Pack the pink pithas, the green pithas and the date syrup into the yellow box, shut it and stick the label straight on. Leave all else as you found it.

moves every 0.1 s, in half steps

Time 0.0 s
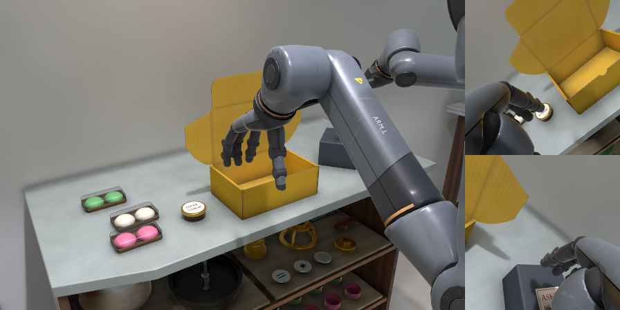C524 R579592505500600501451499587096t517487622i529606624m506607625r482607621e677555452 L512582413499600500549501413096t517513622i529394623m506393625r482393621e562575324

hold
B505500495
B518500481
B534499464
R498508512 L497504514 B545498452
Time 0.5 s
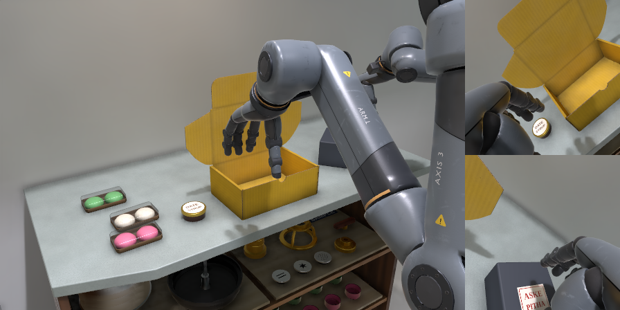C524 R584591511500600502456498590096t517487622i529606624m506607625r482607621e678555456 L512581423499600501544502410096t517513622i529394623m506393625r482393621e557575333

R499510515 B547498451
B540498459
B526499474
L504494482
R500488481
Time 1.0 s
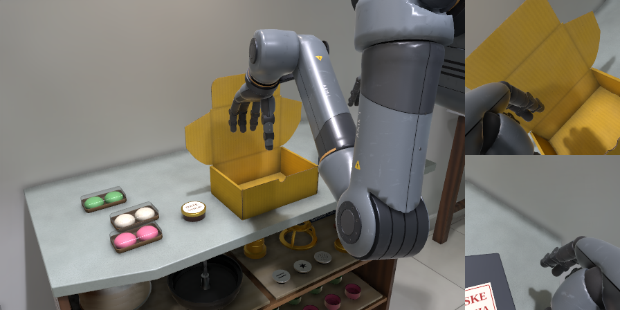C524 R596593533500600500467500595096t517487622i529606623m506607625r482607621e683555463 L513582456499600499533500405096t517513622i529394623m506393625r482393621e546575358

hold
hold
hold
hold
R501502503
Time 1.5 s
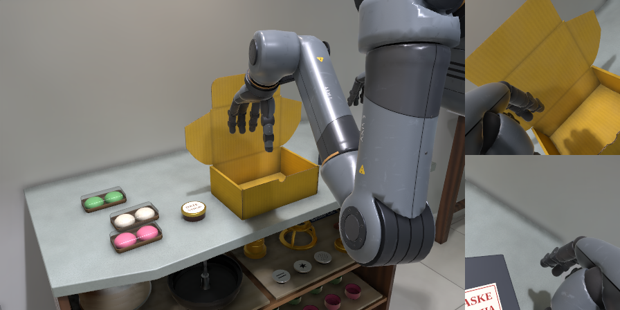C524 R595593532500600500467500594096t517487622i529606623m506607625r482607621e682555463 L513582454499600500533500406096t517513622i529394623m506393625r482393621e547575356

hold
hold
hold
hold
Lr500504501
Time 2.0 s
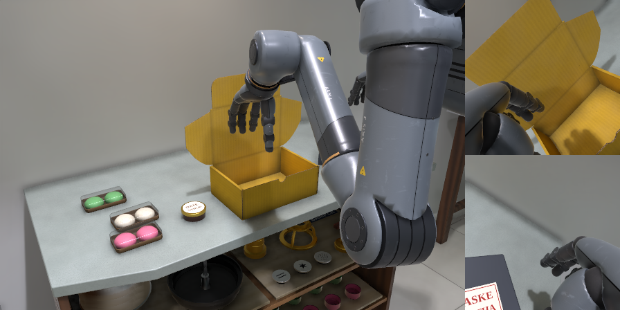C524 R595592531500600501467499594096t517487622i529606623m506607625r482607621e682555463 L513582453499600500533501406096t517513622i529394623m506393625r482393621e547575356

Lr502523499
Lr505557482
Lr504559457
Lr502539452
hold
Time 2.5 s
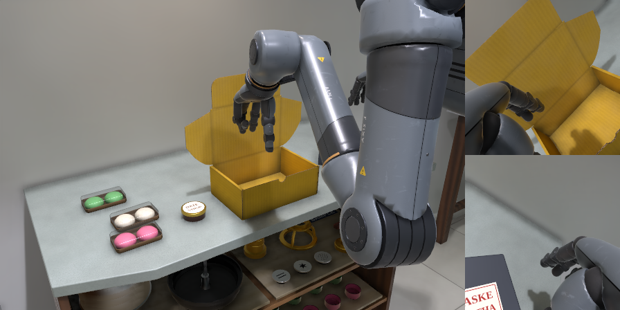C524 R595592531500600501467499594096t517487622i529606623m506607625r482607621e682555463 L513582453499600500533501406096t517513622i529394623m506393625r487460577e547575356

hold
Lr500501494
R496498494501498503500t500503501i500497501m500496500r500496500 L494504498t500496501i500503501m500504500r500499495
R482492479504494506500t500509502i499491501m500491500r501491500 L475516498500496500500t500491502i499509501m500509500e484496490
R466488463509488511500t500511501i499489501m500488500r501488500 L454530497500492500500t500489501i499511501m500512500e481494487
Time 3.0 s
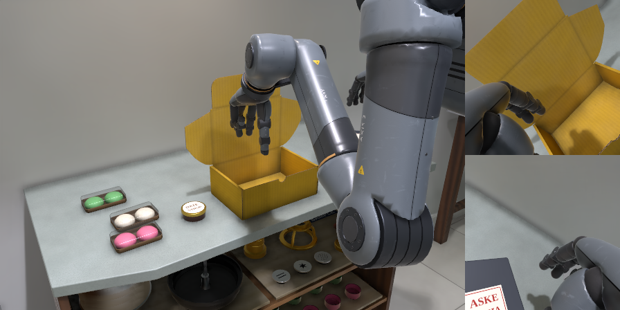C524 R593591529497600503464496593090t517493624i528599625m506601625r483600621e683556462 L509584453499600500535500406090t517507623i528401625m506399625r487460567e546575356

R450482449514484515500t500511501i499488500m500488500r501489500 L436542495500490500500i499505500m500505500
R442478440515480518500t500509500i499494500m500494500r501494500 L424550495500488500500t500495500i500504500m500505500
R440478435514478520500t500510501i500495501m500497500r501494500 L419552496500486500500t500495501i500503500m500504500
R440480435514478522500t500502500i500498500m500497500r500498500 L419552496500486500500t500499500i500501500m500501500
R441480438516480522500t500503500i500498500m500498500r500497500 L418550497500488500500i500501500m500501500
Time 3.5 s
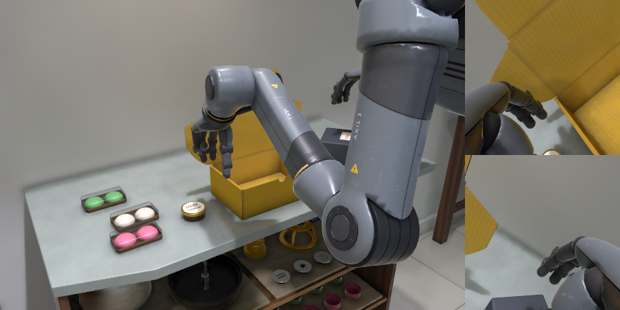C524 R576585513477596515450475583068t517505624i527589625m506591625r484590621e684561455 L488598452500600500545499411076t517499624i528406625m506406625r487460567e542575356

R446482441514480520500t500515499i499492500m500495500e497516478 L422544501502488501500
R454484450512484515500t500500499i500499500m500498500e496510486 L435526503502490501500
R467488466509488511500e495508490 L454512505499492502500
R484496484t500492500e498506493 L477504505
hold
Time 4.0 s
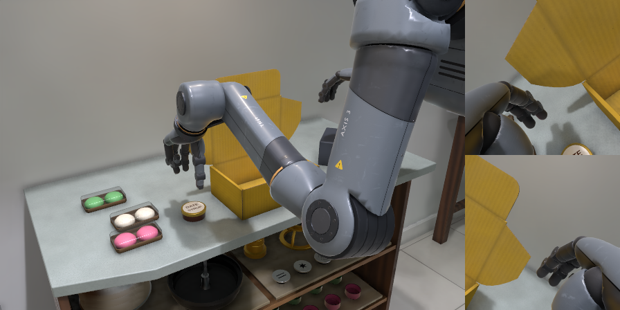C524 R567582503466592520444463574066t517506624i527588625m506588625r484589621e683564451 L475603453500600500551500414076t517500623i528407625m506406625r487460567e536575361

R502500501
hold
hold
L500520500
L502542501
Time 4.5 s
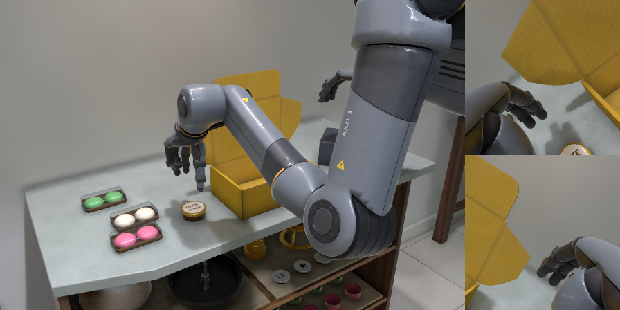C524 R567582503466592520444463575066t517505624i527588625m506588625r484589621e683564451 L476606453500600500551500414076t517500623i528407625m506406625r487460567e537575360

L502558501
L502564501
L502560501
L503552499t500496500i500502500m500503500
L501546498t500491500i499508500m500508500
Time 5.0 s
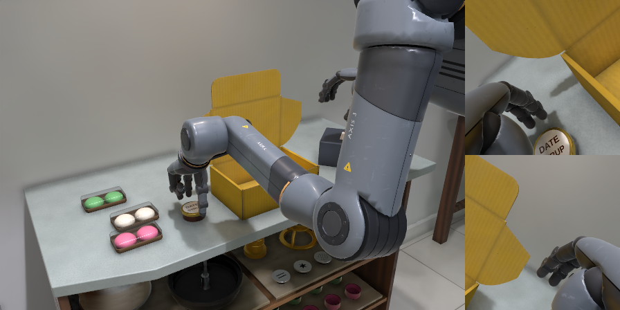C524 R567582503466592519444463575066t517505624i527588625m506588625r484589621e683564451 L476622453500600500551500414073t517498623i528408625m506408625r487460567e540576360

L500540500t500487500i499512500m500512500
L500522500t500488500i499511500m500512500
Lt500489500i499511500m500511500
Lt500497500i500501500m500501500r500500499
Lt500494500i500501500m500500499r500500497
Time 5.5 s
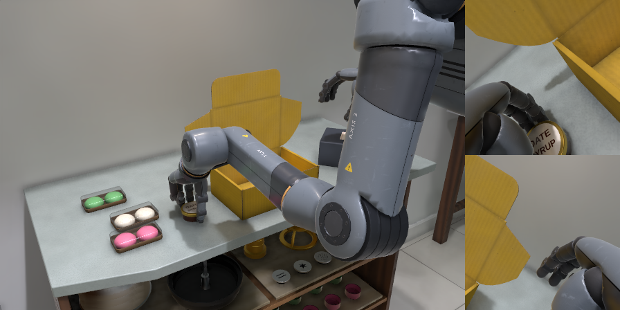C524 R567582503466592519444463575066t517505624i527588625m506588625r484589621e683564451 L476626453500600500551500414051t517488624i527420625m506421625r487460567e540576361

Lt501490499i500502499m500501499
Lt501491499m500503499r500500497
Lt501490499i499507499m500506499r500500497
Li499508500m500507499r500500497
L502496501r500500497
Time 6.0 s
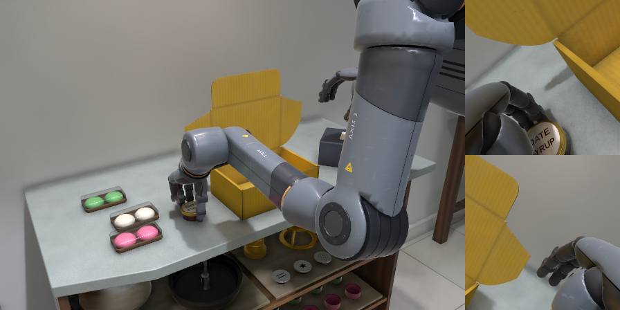C524 R567582503466592519444463575066t517505624i527588625m506588625r484589621e683564451 L476626453500600500551500414048t517485623i527420625m506420624r487460561e540576361

L502474501r500500497
L500448500
L498424499t501490499i500506499m500504499r500499497
L501410498
L511406493500504500500
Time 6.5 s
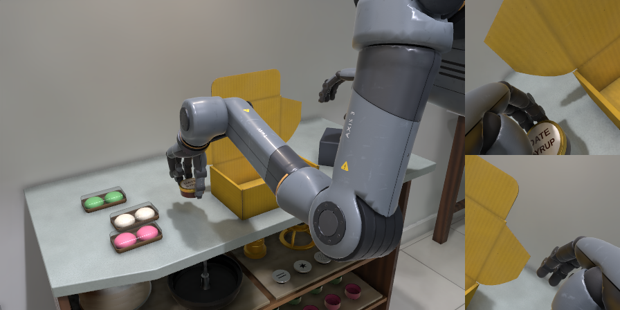C524 R567582503466592519444463575066t517505624i527588625m506588625r484589621e683564451 L476611453499600500551500414048t517485624i527420625m506421624r487459558e538575360

L527414490501506498500r500499499
L554446497501512498500
L578482512500518500500
L588498534500522500500
L588500551498522499500
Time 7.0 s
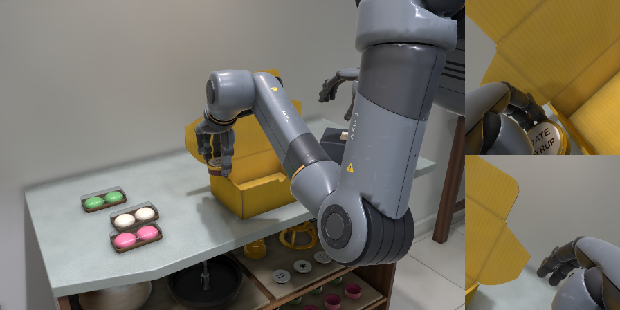C524 R567582503466592520444463575066t517505624i527588625m506588625r484589621e683564451 L494599457499600500538500407048t517485624i527420624m506421624r486458557e540575357

L583500560498520499500
L580500561500518500500e509510537
L581500559501518498500e510510539
L581500559501520498500e486504533
L579500559500520500500e469500529
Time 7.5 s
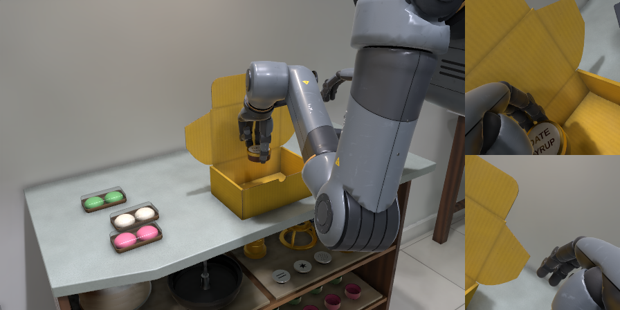C524 R567582503466592520444463575066t517505624i527588625m506588625r484589621e683564451 L517599473500600499520500402048t517485624i527420624m506421624r486458557e540577366

L574500555500518500500e479502535
L561500544501514498500
L548500533501512498500
L526498517
L507498504
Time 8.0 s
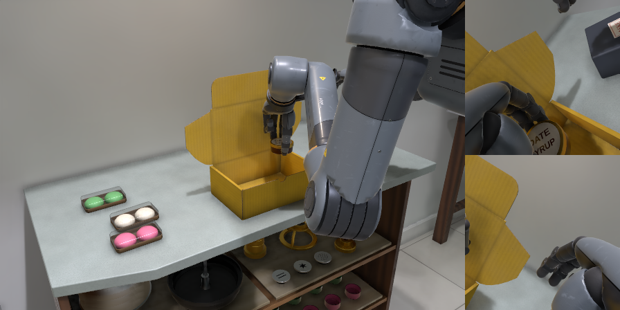C524 R567582503466592519444464575066t517505624i527588625m506588625r484589621e683564451 L529599483500600499510499401048t517485624i527420624m506421624r486458557e538577374

hold
hold
hold
hold
L499524504
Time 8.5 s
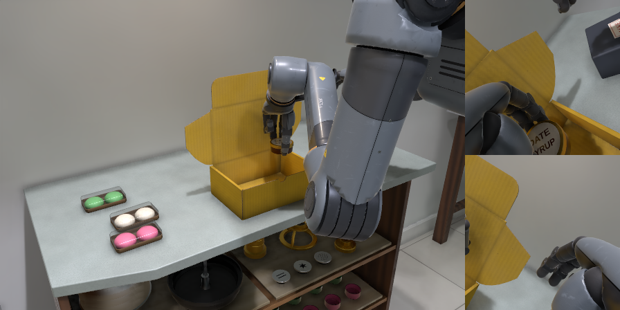C524 R567582503466592519444463575066t517505624i527588625m506588625r484589621e683564451 L529599483500600500510500401048t517485624i527420624m506421624r486458557e538577374

L498550506
L499574504
L497584501
L498578499
L500562500502500501500
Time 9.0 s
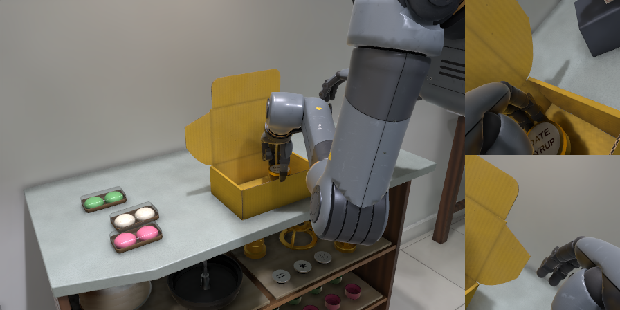C524 R567582503466592519444464575066t517505624i527588625m506588625r484589621e683564451 L528619483500600499510499401048t517485624i527420624m506421624r486458557e539577371

L502548501
L501536498t500492499i500504500m500503500
L501518498t500497500i500501500m500501500
L500504500t500501500i500499500m500499500
Lt500501500i500499500m500499500
Lt500502500i500498500m500498500
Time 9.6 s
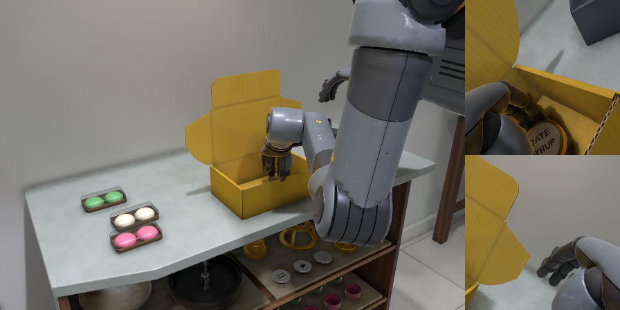C524 R567582503466592519444463575066t517505624i527588625m506588625r484589621e683564451 L529626484500600500510500401053t517488624i527418625m506419624r486458557e540577371

Lt500502500i500498500m500498500
Lt500506500i501495500m500494500r500501502
Lt500507500i501494500m500494500r500501505
Lm500495500r500502506
Lr500501506
Lr500501505
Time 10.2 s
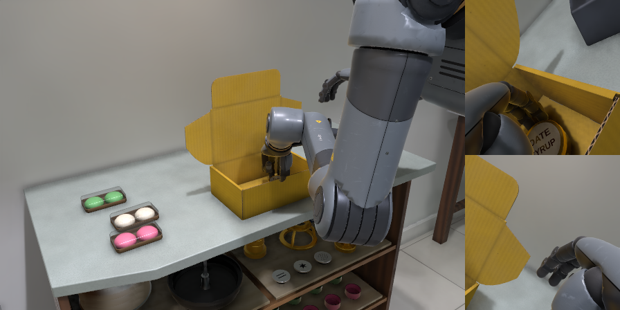C524 R567582503466592519444463575066t517505624i527588625m506588625r484589621e683564451 L529626484500600500510500401066t516495624i527412625m506412624r487460563e540577371

hold
Lr500500502
hold
hold
L500472500
L501442498
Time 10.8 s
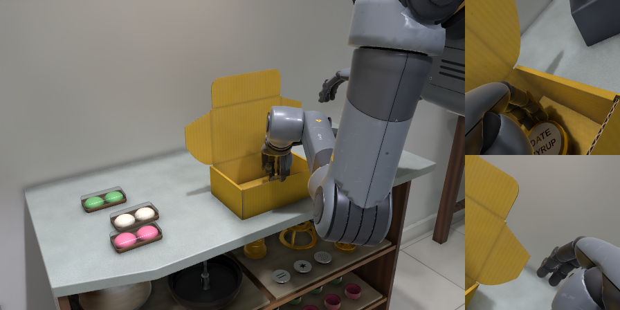C524 R567582503466592519444464575066t517505624i527588625m506588625r484589621e683564451 L529623484500600500510500401067t516495624i527412625m506412624r487460566e540577371

L501416496
L498406493t500502500i500497500m500497500
L476420477500496500500t500504500i500496500m500495500
L449446457498492499500
L428474444498488499500i500498500
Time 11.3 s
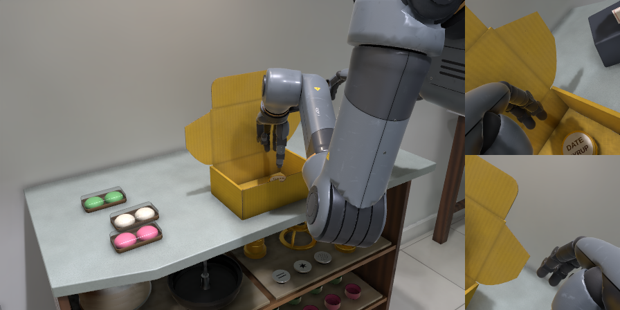C524 R567582503466592519444463575066t517505624i527588625m506588625r484589621e683564451 L525604480500600500512500401073t516498624i528409625m506408624r487460566e537577368

L415492439500486500500
L408500441500486500500
L409502444500486500500
L409502445500486500500
L409502445500486500500e491488471
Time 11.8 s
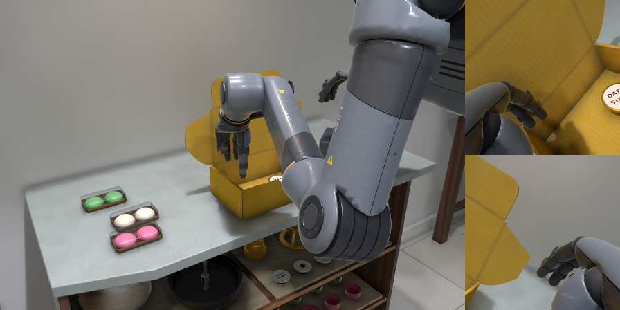C524 R567582503466592519444463575066t517505624i527588625m506588625r484589621e683564451 L499602462500600500526500403075t516499624i528407625m506407624r487460566e533573357

L409502444499486502500e491490476
L409502444497486501500
L409502444498486499500
L409502445500486500500
L409502445499486502500
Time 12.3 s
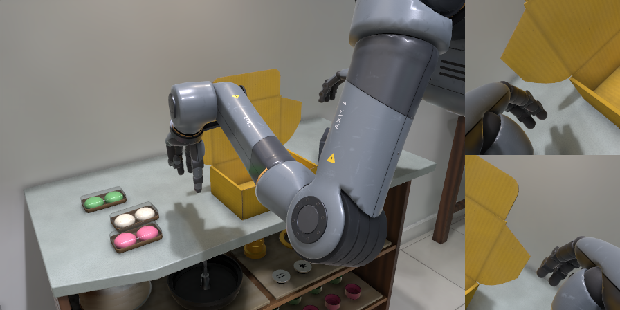C524 R567582503466592519444463575066t517505624i527588625m506588625r484589621e683564451 L474602447500600500538500408075t516499624i528407625m506407624r487460566e529570351

L407502443499486502500
L409500444500486500500
L413500447500486500500
L428500458499488502500
L447502469499492502500
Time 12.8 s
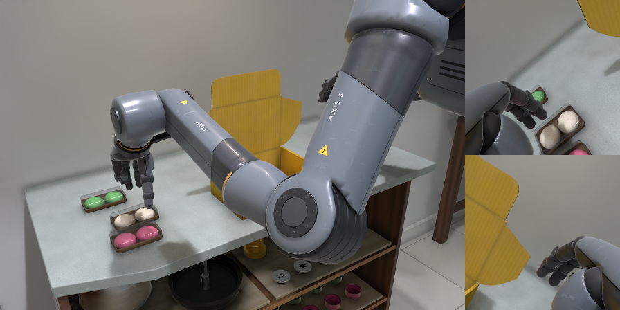C524 R567582503466592520444463575066t517505624i527588625m506588625r484589621e683564451 L451603433500600500549500413075t516499624i528407625m506407624r487460566e523566348

L472500482
L492498493500498500500
hold
hold
L501522503
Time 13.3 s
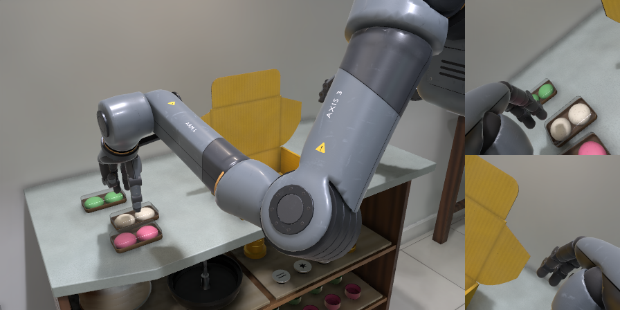C524 R567582503466592519444463575066t517505624i527588625m506588625r484589621e683564451 L447603431500600500551500414075t516499624i528407625m506407624r487460566e522565348

L501544503
L500558500
L500566500
L502562501
L502554501t501497500i500503500m500503500
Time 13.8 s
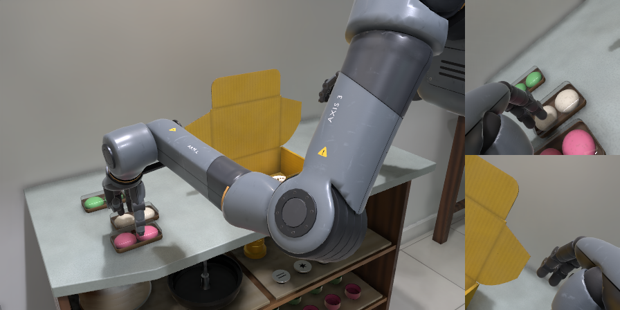C524 R567582503466592519444463575066t517505624i527588625m506588625r484589621e683564451 L447616431500600500551500414075t516499624i528407625m506407624r487460566e524568350

L502546501t501492500i499509500m500509500
L500538500t500488500i499512500m500512500
L504538495t500488500i499512500m500512501
Lt500489500i499513500m500512501
Lt500499500i500503500m500499500
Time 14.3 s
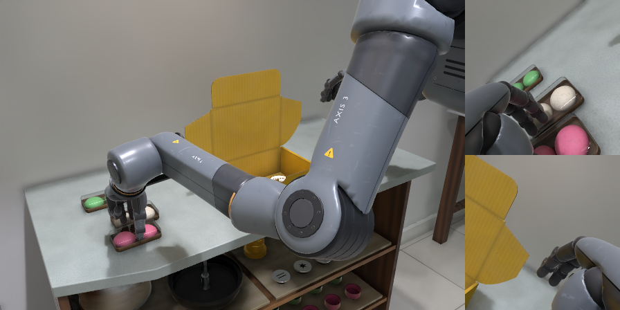C524 R568582503465592520444463574066t517505624i527588625m506588625r484589621e683564451 L447622432497600504551505414051t517485624i527415624m506421625r487460566e525568352

Lt500498500i500504501m500497500r500500499
Lr500500497
Lt500494499i500502501m500502500
Lt500494499r500500497
Lt500494499i500502500m500503500r500500497
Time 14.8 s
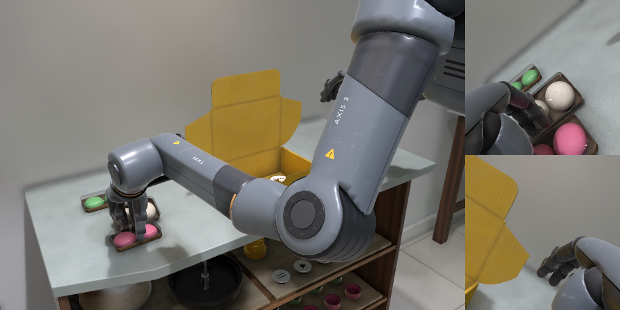C524 R568582503465592520444463574066t517505624i527588625m506588625r484589621e683564451 L447622432497600503551504414046t517484623i526422624m506421623r487460564e525569351

L500528494r500499498
L500506494r500499498
L500478494i500502501
L499440497t501495500m500504501e492492493
L502408501t500495500i500503500m500504500
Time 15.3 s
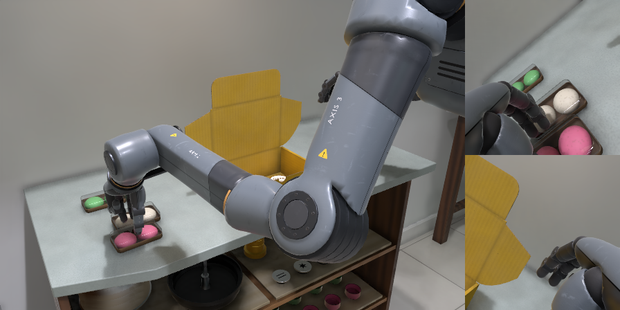C524 R566582504466592519444464575066t517505624i527588625m506588625r484589621e683564451 L447616431500600500551500414039t517479623i526424624m506423624r487459560e525568350

L518404508t500494500i500504500m500504500r500499499
L534414518t500503500i500500501m500499500r500501506
L535450522t500505501i500500501m500500501
L519486513i500499500
Lr500500502
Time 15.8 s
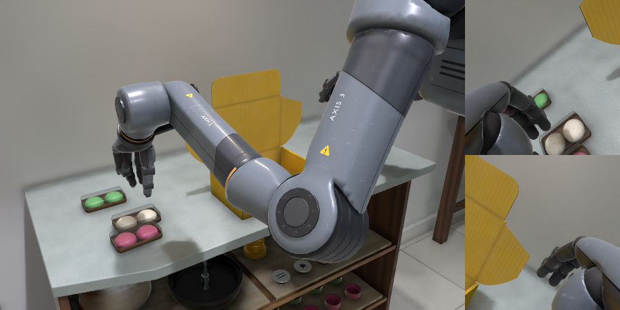C524 R567582503466592519444463575066t517505624i527588625m506588625r484589621e683564451 L453599435500600500551500414038t517480624i526426625m506425625r487460566e524567349

L500502500
hold
Lt500497500i500502500m500502500
L509516503501506503500t500492500i499507500m500508500
L520534509505514504500t500492500i499509500m500508500
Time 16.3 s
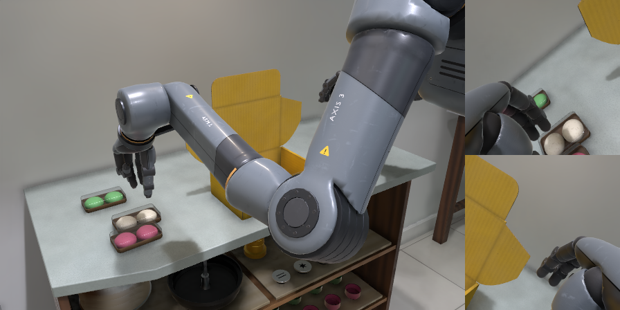C524 R567582503466592519444463575066t517505624i527588625m506588625r484589621e683564451 L454601435499600500550500413033t517478624i526428625m506428625r487460567e524567348

L527548514507520504500t500492499i500503500m500504499r500500499
L531552515507522504500t500499500i500501500m500502500r500500501
L533552515506522506500t500497500i500504500m500504500r500500501
L531552515506522506500t501490497i499507498m500506498r500500499
L523552512507518504500t500499500i500501500m500501500r500500499
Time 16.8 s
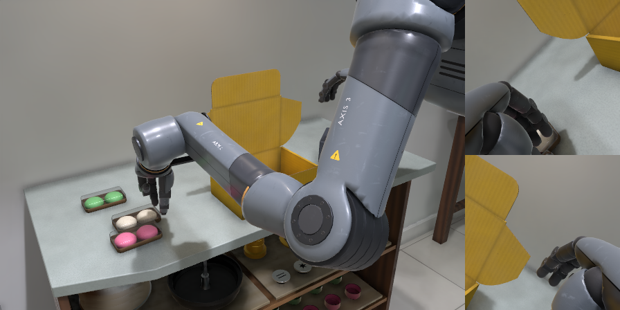C524 R567582503466592519444463575066t517505624i527588625m506588625r484589621e683564451 L462614439495600506531508405017t517469623i525436624m506436624r487460567e529567346

L514548507504512501500t500497500i500502500m500502500
L505546504502506501500t501489497i500506499m500506498r500500498
L496542499t500502500i500499500m500500501r500500501
L487528489t499504501i500499501m500498501
L477510481i500497501
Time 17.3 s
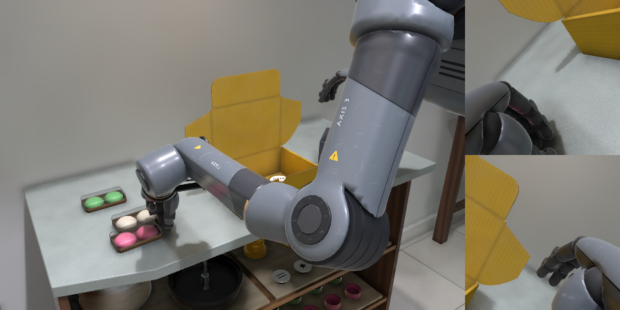C524 R567582503466592519444464575066t517505624i527588625m506588625r484589621e683564451 L462626440494599509525510404012t517466623i525437624m506438624r487460566e529568347

L470502475
L469500473
L469498473
L469500473
L469500473
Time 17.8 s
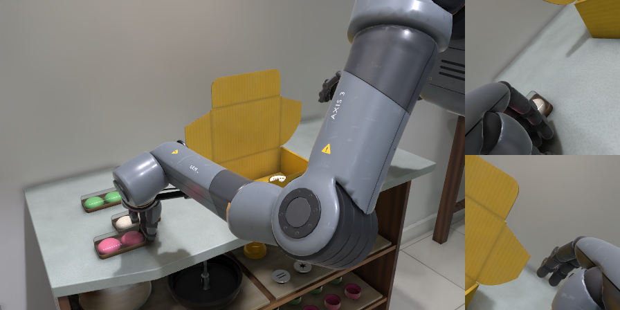C524 R567582503466592519444463575066t517505624i527588625m506588625r484589621e683564451 L454626433494599509525510404016t516469624i525437625m506437625r487460567e524565345

L471498473
L482484483
L495466496t500502500i500499500m500499500
L492456497498494499500t500507500i501493500m500493500
L482460492497486497500t500513500i501488500m500488500e499500502
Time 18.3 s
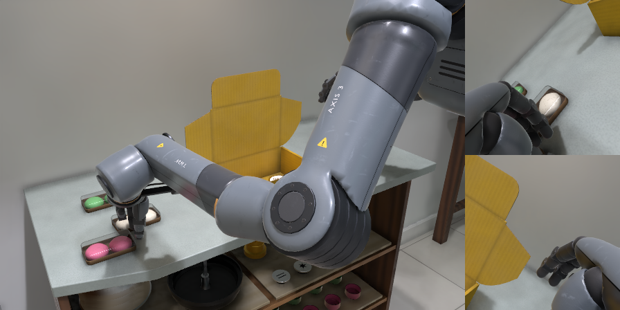C524 R567582503466592519444463575066t517505624i527588625m506588625r484589621e683564451 L450621429494599509526510404017t516470624i525436625m506436625r487460567e522562342

L471468486495480496500t500516500i502484500m500484500
L464474481493476496500t500518500i502483500m500483500
L458476479494474494500t500518500i502482500m500482500
L458478479494474494500t500513500
L464480481495478496500
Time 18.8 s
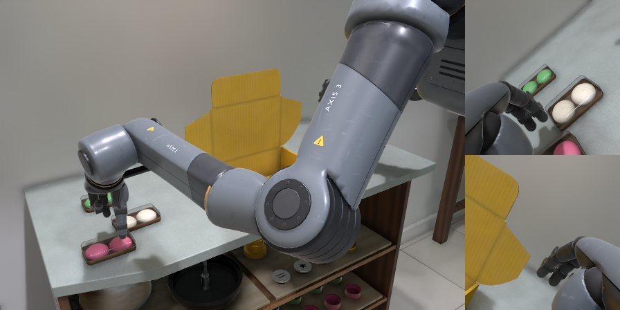C524 R567582503466592519444463575066t517505624i527588625m506588625r484589621e683564451 L440613424499600502548503412070t516496624i528409625m506409625r487460567e520562345

L472484484495484496500
L482490490496490499500
hold
hold
L502500501500500500500
hold
